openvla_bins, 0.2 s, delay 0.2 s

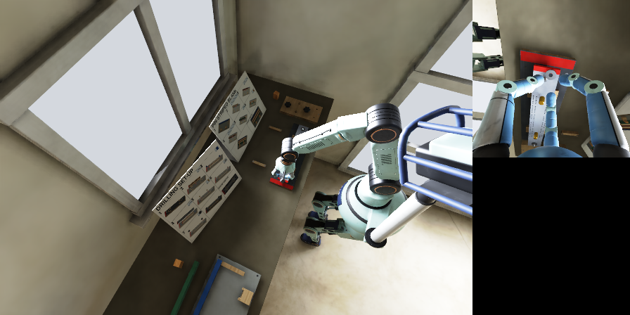R 237 84 1245, 4 48 88, -72 -60 36, 30, tips 0 -23 147, 20 12 146, -20 11 146. Base. Camera 1238, -3 -47 -88

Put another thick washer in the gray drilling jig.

128 128 128 128 128 128 165 128 102 131 151 141 131 105 141 131 128 128 128
